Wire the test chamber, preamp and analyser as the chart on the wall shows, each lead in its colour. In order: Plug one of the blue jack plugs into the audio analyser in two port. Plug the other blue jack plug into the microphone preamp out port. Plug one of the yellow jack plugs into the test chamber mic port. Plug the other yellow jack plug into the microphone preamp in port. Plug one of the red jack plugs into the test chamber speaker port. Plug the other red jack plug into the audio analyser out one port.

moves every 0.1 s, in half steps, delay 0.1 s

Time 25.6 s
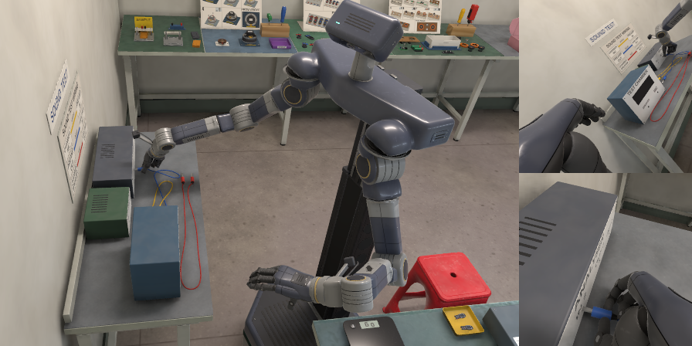C538 R406791609461588474490524596002t517535606i521557608m506545562r490543556l478542551e502723615 L527733429461590519581544461096t515512623i521394624m504394625r487393622l472396602e609736456

R485494495t503518489i501483488
R482494494t505518490i502483489
R482496494
R479494494
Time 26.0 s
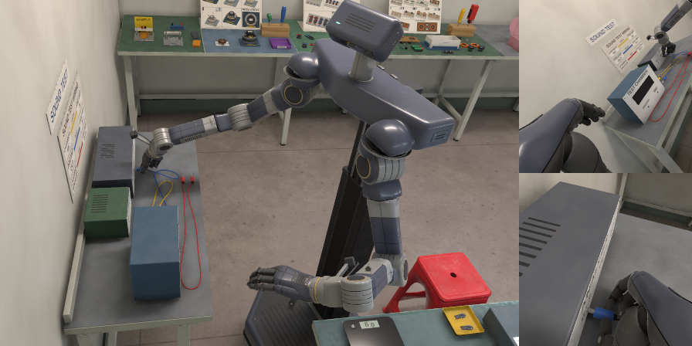C538 R404791609461588474491524597001t515535605i519557607m506545562r490543556l478542551e500722614 L528733429461590519581544461096t515512623i521394624m504394625r487393622l472396602e609736456

R476494494
R479494494
R482494494
R485494495
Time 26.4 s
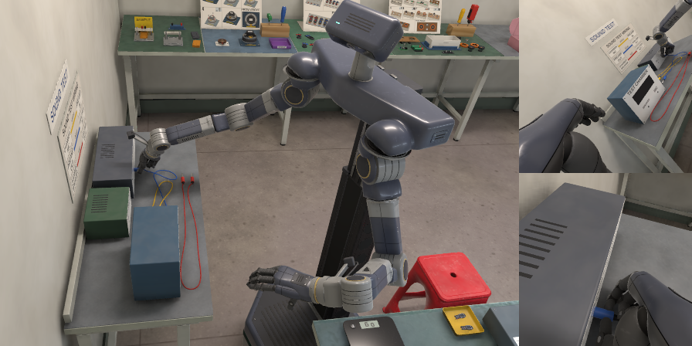C538 R402791608461588474491524597001t515535605i519557607m506545562r490543556l478542551e498720612 L527733429461590519581544461096t515512623i521394624m504394625r487393622l472396602e609736456

Rt505518490
R489494496
R493496498
R496496498
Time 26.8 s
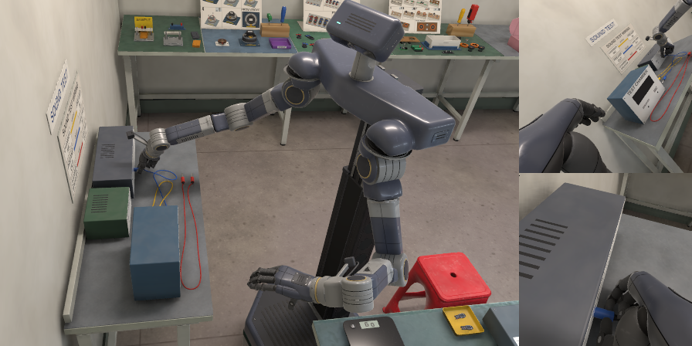C538 R402791608461588474491524597001t515535605i519557607m506545562r490543556l478542551e499721612 L527733429461590519581544461096t515512623i521394624m504394625r487393622l472396602e609736456

R500498500
R503498500
R506498500
R506498500
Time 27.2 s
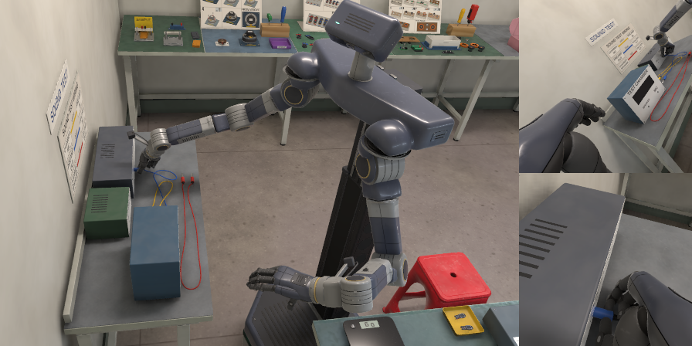C538 R402791608461588474490524596001t516535606i519557607m506545562r490543556l478542551e499721613 L527733429461590519581544461096t515512623i521394624m504394625r487393622l472396602e609736456

R507500502t503517490i503484490
Rt502513494i502488494r500501499
Rt501509496i501491496
Rt502511494i502489494
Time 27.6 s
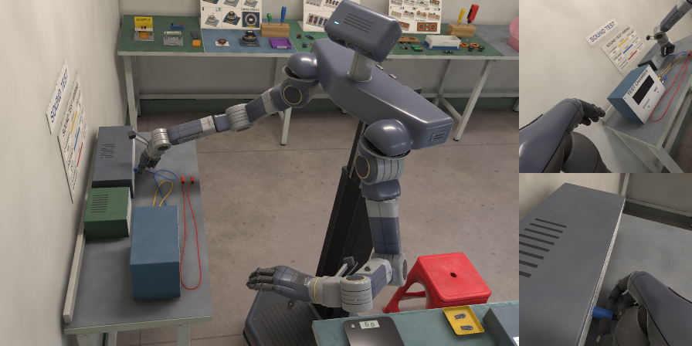C538 R402791608461588473489524596001t517535606i519557607m506545562r490543556l478542551e500722613 L527733429461590519581544461096t515512623i521394624m504394625r487393622l472396602e609736456

Rt502513493i502487493
Rt502512494i502489494
Rt500505498i498495498
Rt499499500i496500499
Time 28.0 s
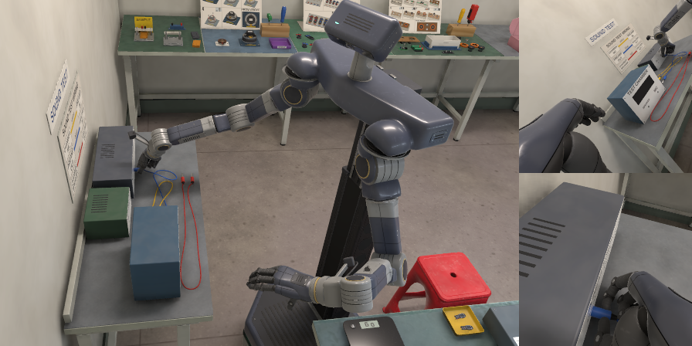C538 R403791608461588473490524596002t518535606i521557608m506545562r490544555l478542551e500722613 L527733429461590519581544461096t515512623i521394624m504394625r487393622l472396602e609736456

Rt499498500i498502500
Rt499497500i499503499
Rt499496500i499504500
Rt500493500i499507499m500499505r500499502l500499501
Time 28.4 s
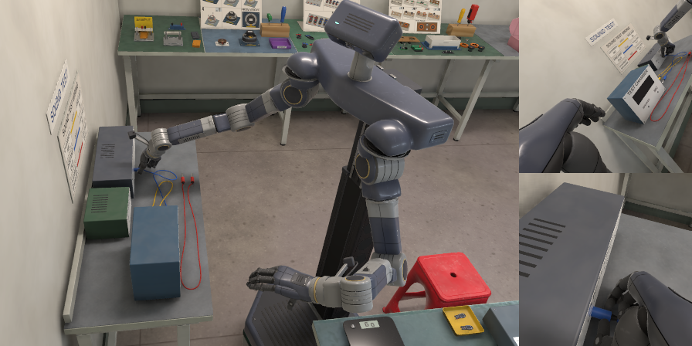C538 R403791608461588473490524596005t517532607i518560608m506545562r490544555l478542551e500722613 L527733429461590519581544461096t515512623i521394624m504394625r487393622l472396602e609736456

Rt500496500i499506500m500498507r500498506l501498505
Rt501499500m500499508r500498504l500498504
Ri500501500m500499507r500498506l501498506
Rm500500505r500500504
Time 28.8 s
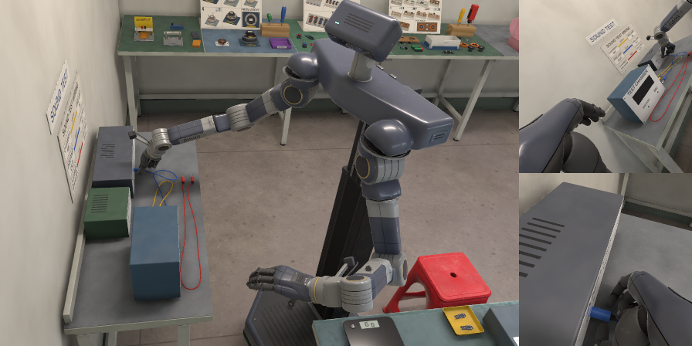C538 R403791608461588473490524596013t517527607i517566608m506544570r490541560l478540555e500722614 L527733429461590519581544461096t515512623i521394624m504394625r487393622l472396602e609736456

Rl501499504
Rm500500502r500500502
Rr500500502
R503496500
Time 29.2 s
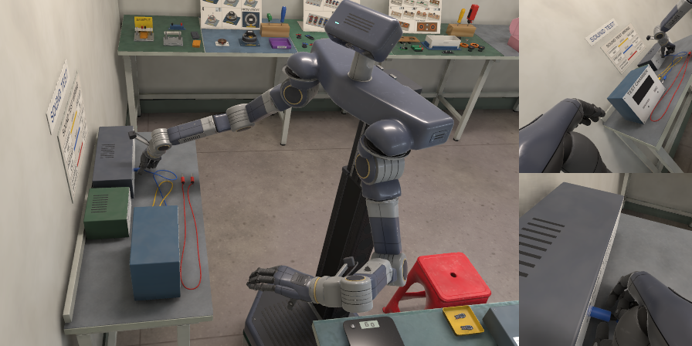C538 R403791608461588473490524596012t517528607i517566607m506543574r490541564l479539559e500722614 L527733429461590519581544461096t515512623i521394624m504394625r487393622l472396602e609736456

R504488502r500499501
R507480505r500499501e503496516
R510470502500494503500
R515462495500486503500
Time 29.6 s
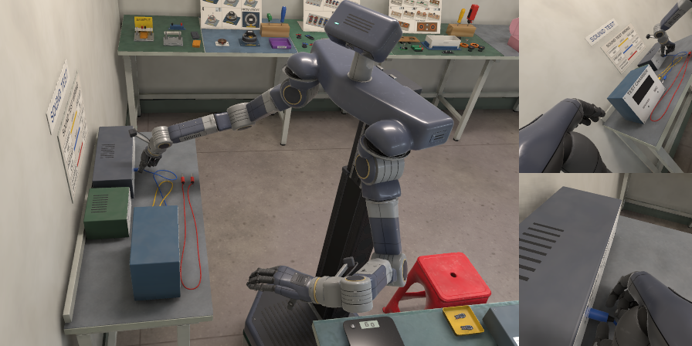C538 R404787609460588473488524596011t517528607i517566607m506543574r490540566l479539559e502722617 L527733429461590519581544461096t515512623i521394624m504394625r487393622l472396602e609737456

R519464486501478502500
R523472475503472503500
R525478468504468505500
R525480465502466506500
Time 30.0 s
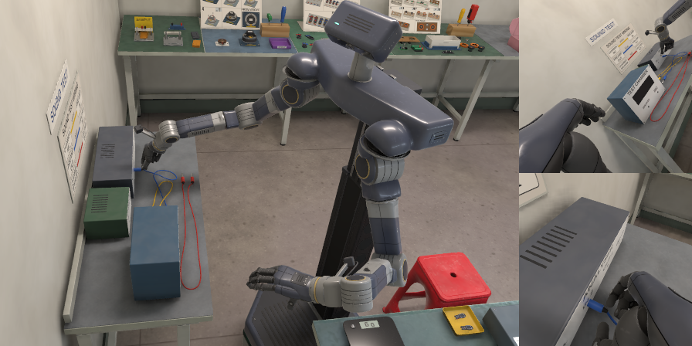C538 R408781604464588468471522593011t517528607i517566607m506543574r490540566l479539559e508724621 L527733429461590519581544461096t515512623i521394624m504394625r487393622l472396602e609737456

R527482464502464506500e533506519
R527484461502464506500e528502518
R527488461503466503500e525504513
R527490461503466503500e523504512
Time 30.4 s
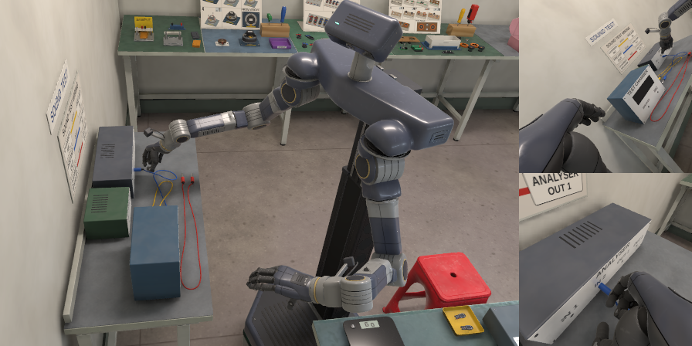C538 R414777595471587460444518581011t517528607i517566607m506543574r490540566l479539559e517726625 L527733429461590519581544461096t515512623i521394624m504394625r487393622l472396602e609737456

R524490461502466506500e522502513
R524490461502466506500
R526492459501464504500
R526494459501464504500
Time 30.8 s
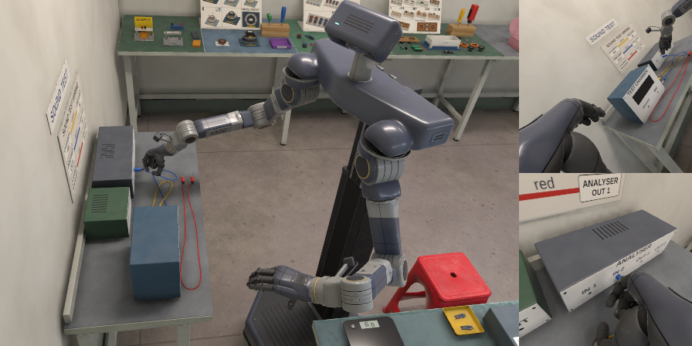C538 R419775586478587456426514566011t517528607i517566607m506543574r490540566l479539559e521726627 L527733429461590519581544461096t515512623i521394624m504394625r487393622l472396602e609737456

R526496459504466505500
R524496458504466505500e503486516
R524498458501466504500e497482518
R526498459501466504500
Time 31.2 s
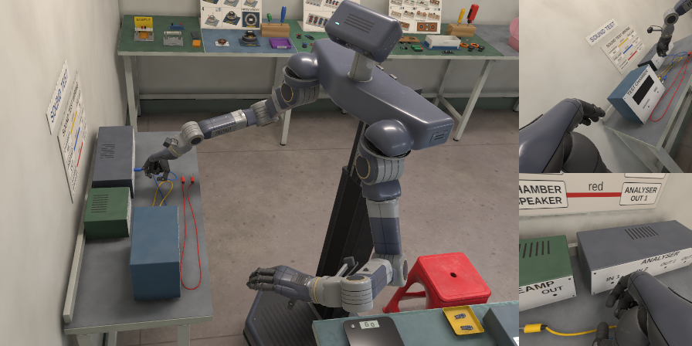C538 R425775577487588454411510544011t517528607i517566607m506543574r490540566l479539559e523725630 L527733429461590519581544461096t515512623i521394624m504394625r487393622l472396602e609736456

R526500459504464505500
R524500458504464505500
R524502458501466504500
R524504458501466504500
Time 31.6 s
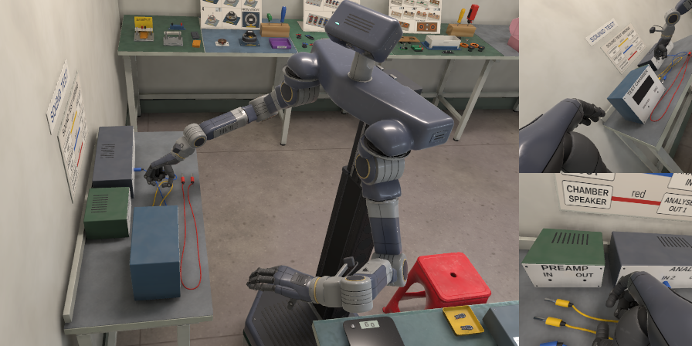C538 R430775567497589454402506518011t517528607i517566607m506543574r490540566l479539559e522721633 L527733429461590519581544461096t515512623i521394624m504394625r487393622l472396602e609737456

R524508458502466506500e472472511
R524512458504466505500e468470509
R524514461503466503500
R521516466501468504500
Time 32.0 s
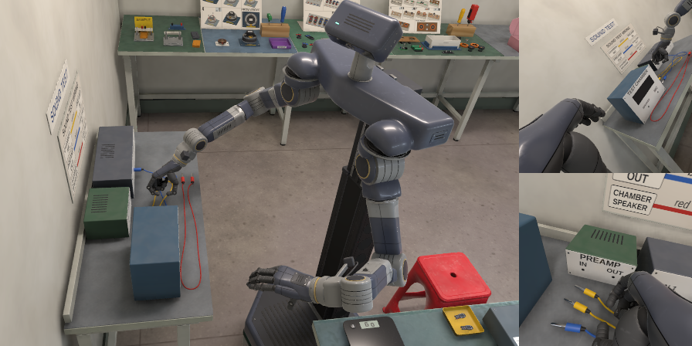C538 R437778557507590457401502488011t517528607i517566607m506543574r490540566l479539559e515714636 L527733429461590519581544461096t515512623i521394624m504394625r487393622l472396602e609736456

R516524476501474504500
R513532481501482502500
R508530491501490502500
R505524496
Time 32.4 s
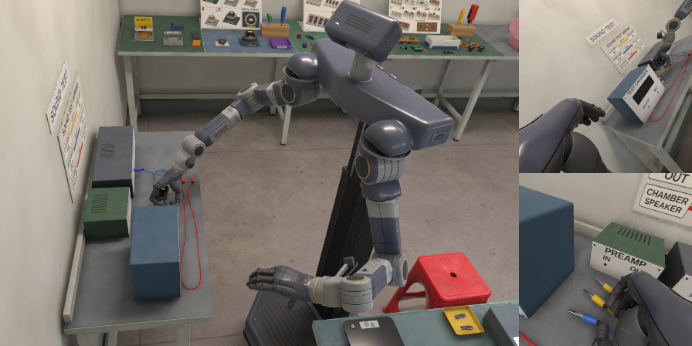C538 R439784552511591459403500474011t517528607i517566607m506543574r490540566l479539559e510712634 L527733429461590519581544461096t515512623i521394624m504394625r487393622l472396602e609737456

R503514500
hold
hold
R499506496
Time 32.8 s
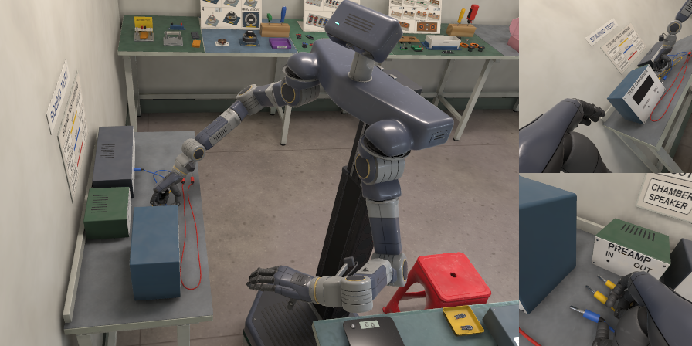C538 R439786552511591459404500474011t517528607i517566607m506543574r490540566l479539559e510713633 L527733429461590519581544461096t515512623i521394624m504394625r487393622l472396602e609737456

R497514487
R494516484
R494518484
R494520487
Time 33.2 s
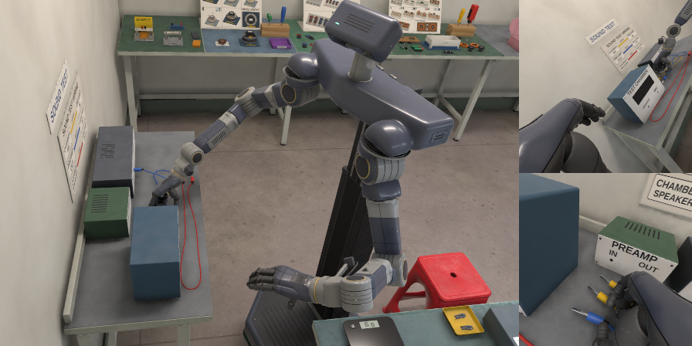C538 R438790549512590459404500474011t517528607i517566607m506543574r490540566l479539559e508715630 L527733429461590519581544461096t515512623i521394624m504394625r487393622l472396602e609736456

R498518491
R500516497e494504490
R502514499e492500494
R507510502500496500500
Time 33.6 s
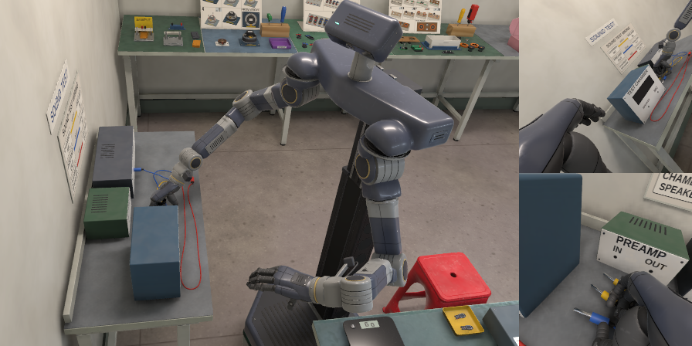C538 R437794548511590459404500474011t517528607i517566607m506543574r490540566l479539559e507716628 L527733429461590519581544461096t515512623i521394624m504394625r487393622l472396602e609736456

R512508505500492500500
R512508505500492500500
R512510505500492500500
R514514507500492500500e492490499
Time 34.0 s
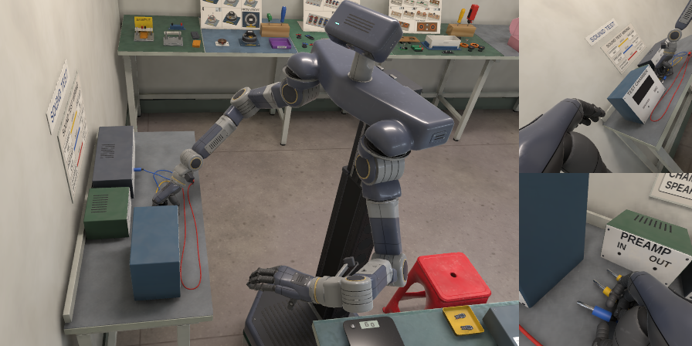C538 R439796548513590459405499468011t517528607i518566607m506543574r490540566l479539559e504713629 L527733429461590519581544461096t515512623i521394624m504394625r487393622l472396602e609737456

R514514507502492499500i499500501e494494500
R508514506502494499500e500504497
R504512505
hold
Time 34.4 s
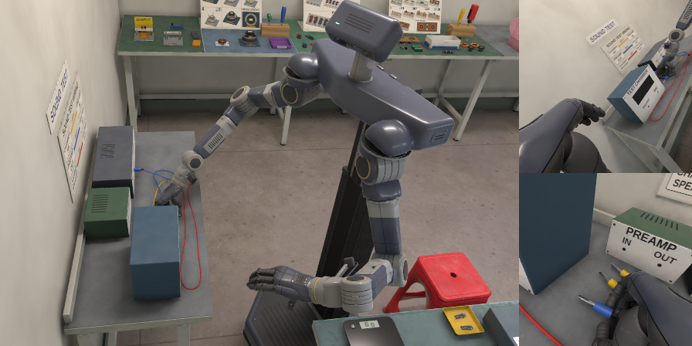C538 R441798549515591460407499464011t518528606i517566608m506543574r490540566l479539559e504713629 L527733429461590519581544461096t515512623i521394624m504394625r487393622l472396602e609736456

R506504500
hold
hold
Rt499504500i500496500
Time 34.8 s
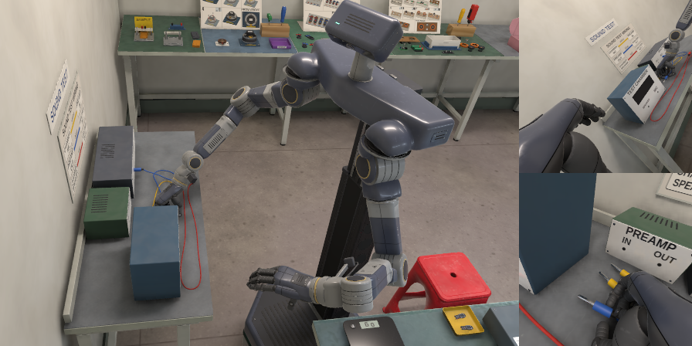C538 R441798549515591460407499464011t518528606i517566608m506543574r490540566l479539559e504713629 L527733429461590519581544461096t515512623i521394624m504394625r487393622l472396602e609736456

Ri501495500
hold
R503504500t500503500i501495500
Ri500495500
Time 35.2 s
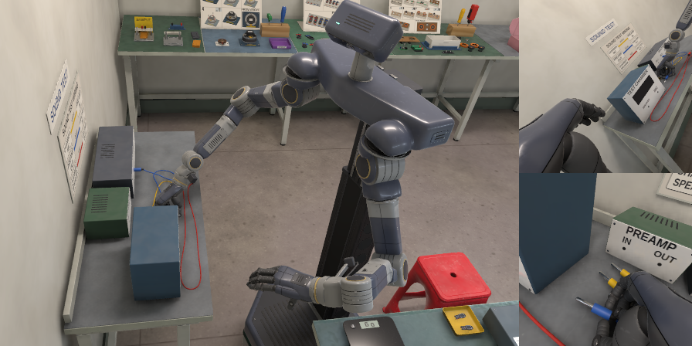C538 R441798549515591460407499464006t518531606i518562608m506543574r490540566l479539559e504713629 L527733429461590519581544461096t515512623i521394624m504394625r487393622l472396602e609736456

hold
Ri499500500
Rt499501499i500498499m500500499r500500499
Rt500505497i501495497m500500497r500500497l500501498
Rt500508497i501492496l501500497
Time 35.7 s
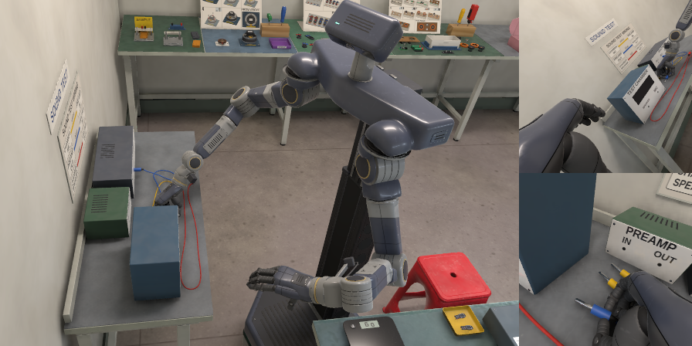C538 R441798549515591460407499464003t518533605i518559607m506543574r490540566l479539559e504713629 L527733429461590519581544461096t515512623i521394624m504394625r487393622l472396602e609736456

Rt500507497m500500497r500500497
Rt500507498i501492497m500500497r500500497l501501498
Rm500500497r500500497l500500498
Rt500507497m500500497r500500497l500500498
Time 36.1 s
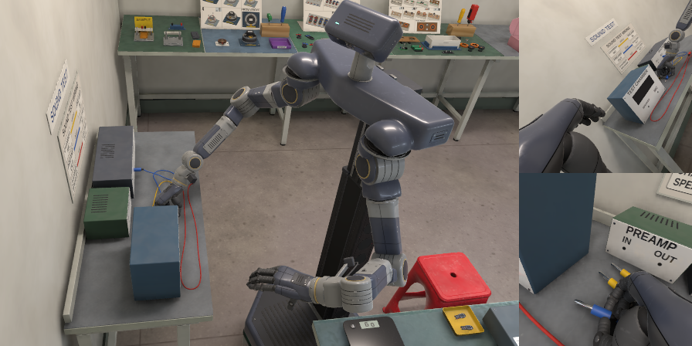C538 R441798549515591460407499464001t518534605i519558607m507543570r490540562l479540556e504713629 L527733429461590519581544461096t515512623i521394624m504394625r487393622l472396602e609736456

Ri501492497m500500497r500500497l500500498
hold
Rm500500497r500501497l500501498
R504498499
R504492499
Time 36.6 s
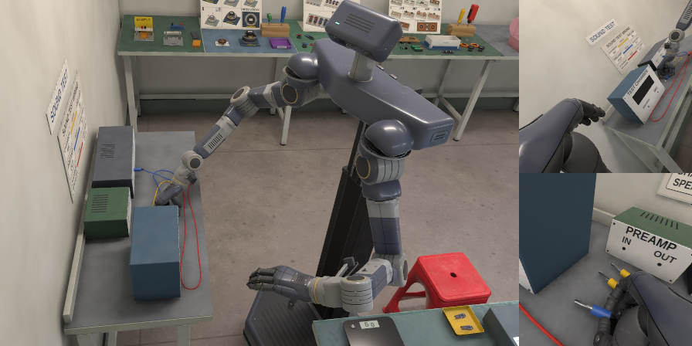C538 R441798549515591460407499464001t518535605i518558607m507543566r491541558l479540553e504713629 L527733429461590519581544461096t515512623i521394624m504394625r487393622l472396602e609736456

R503484500t501506498m500501498r499501499l500501499
R501476502t501503499i501495498l500501499
R503472500t501502499i501496498r499502499
R503472500e489478509
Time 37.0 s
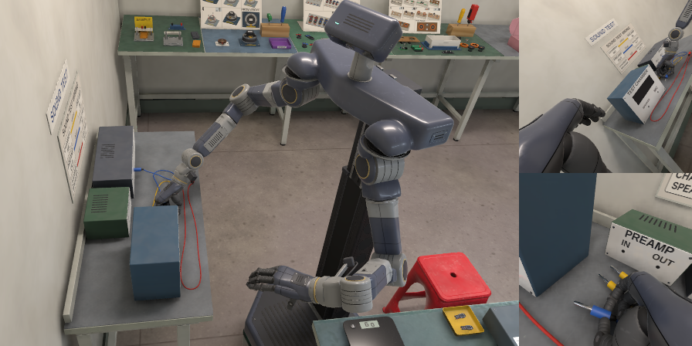C538 R441795549515591460407500464002t518534606i518558608m507544564r490541557l478541552e504711630 L527733429461590519581544461096t515512623i521394624m504394625r487393622l472396602e609736456

R501474502500498500500
R502480499
R502488499
hold
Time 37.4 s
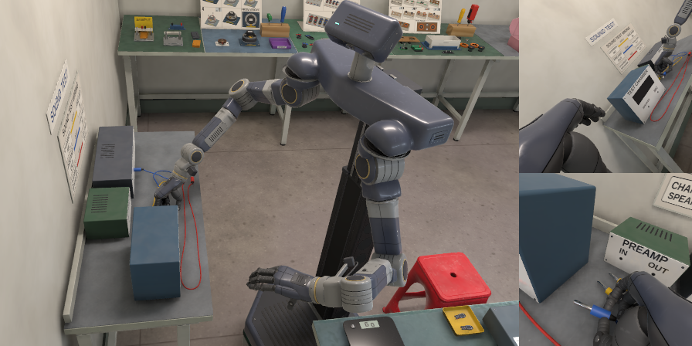C538 R441790549515591461407500463002t518534606i519558608m507544563r490543556l478541551e502707632 L527733429461590519581544461096t515512623i521394624m504394625r487393622l472396602e609737456

hold
R501496502499506498500t500503498i501495497m500500501r500500501
R501492502499514496500t500506497i501492496
R501490502499520496500t500507496i501492495
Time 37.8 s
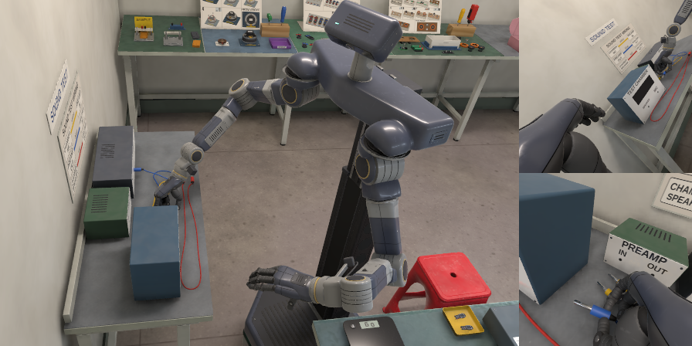C538 R441789549515590460406500465002t518534606i519558608m507544563r490543556l478541551e503707632 L527733429461590519581544461096t515512623i521394624m504394625r487393622l472396602e609737456

R500488503496526495500t501508496i502491495m500501499r500501499
R498484504496530495500
R497482505498534494500t501508497e552554487
R495484507496536493500l500501500e545550479
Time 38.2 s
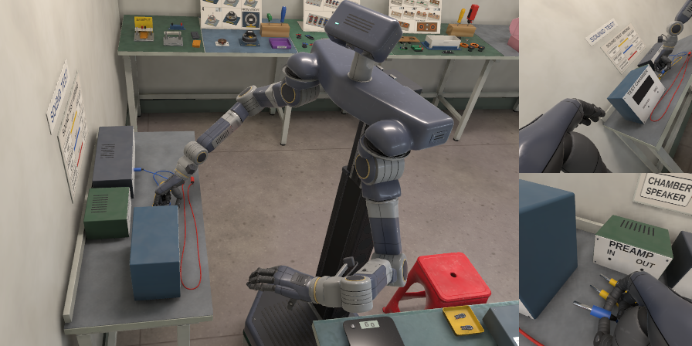C538 R441786550510589455401504487002t518534605i520557608m507545563r490543556l478541551e514718632 L527733429461590519581544461096t515512623i521394624m504394625r487393622l472396602e609736456

R494486508496536493500e540548476
R495486510498536494500e535544473
R494486508498536494500t502509496i501490495
R492488509496536493500i500491496
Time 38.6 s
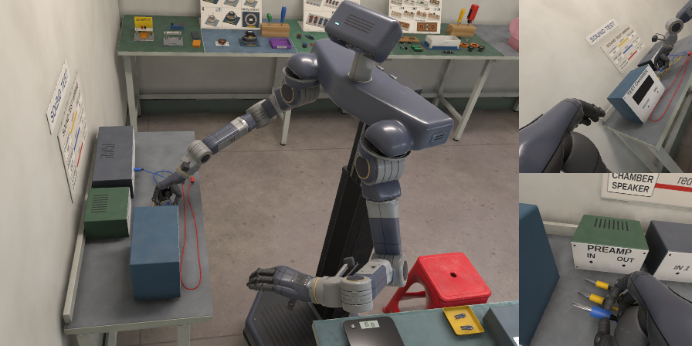C538 R439783551501587451402509515002t518534606i520557608m507545563r490543556l478542551e523728626 L527733429461590519581544461096t515512623i521394624m504394625r487393622l472396602e609737456

R492490509496536493500t502510495i501489494
R491492511496534493500t501509496i500491495
R491494511496534493500
R491496511496536493500e496514471
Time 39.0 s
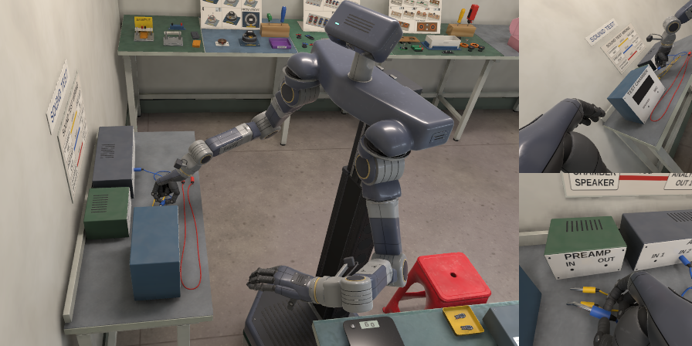C538 R436781553494586449408515537002t518534606i519557608m507545563r490543556l478542551e525733620 L527733429461590519581544461096t515512623i521394624m504394625r487393622l472396602e609737456

R489498509498536494500i502491495e492510472
R488502510498536494500e489510472
R489504509496536493500t502509496e486508475
R489504509496534493500e480504477
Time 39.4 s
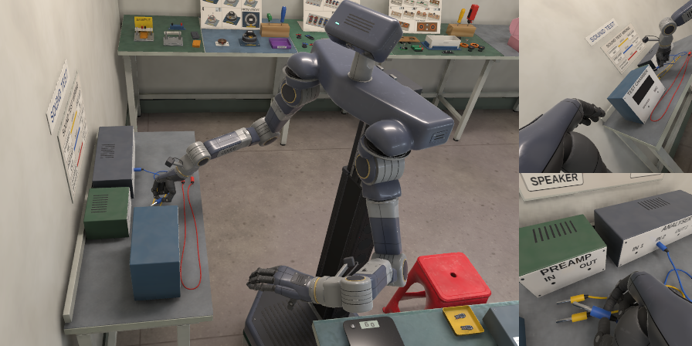C538 R433781556484585450423521561002t518534606i519557608m507545563r490543556l478542551e524736614 L527733429461590519581544461096t515512623i521394624m504394625r487393622l472396602e609737456

R488506508496534493500e478500477
R490508506498536494500e476498478
R491510505498536494500e473498478
R491510505496536493500e472496479
